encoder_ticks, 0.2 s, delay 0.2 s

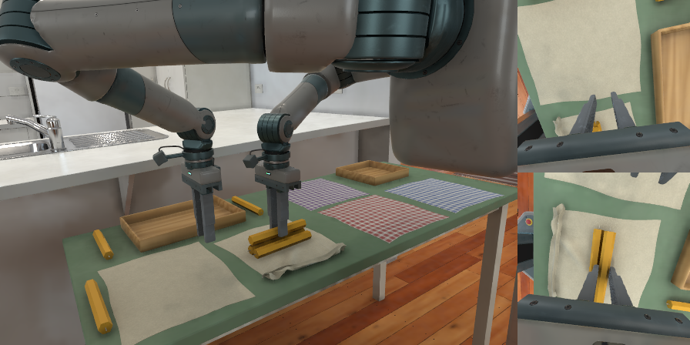R joints 87 6 -114 108 78 -67 20, 455 53 42, 0 1 -100, 100 -9 0, 24. L joints 95 43 -121 116 80 -63 -24, 517 229 69, 0 0 -100, 99 -15 0, 34. Torso joints 680. Base. Camera -165 616 413, 75 -61 -25, -64 -77 -5
3034,2120,747,3274,2939,1282,2275,24,3127,2532,666,3371,2958,1330,1778,34,680,0,0,2048

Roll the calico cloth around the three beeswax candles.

3030,2120,745,3272,2935,1283,2275,19,3127,2532,666,3371,2958,1330,1778,34,680,0,0,2048
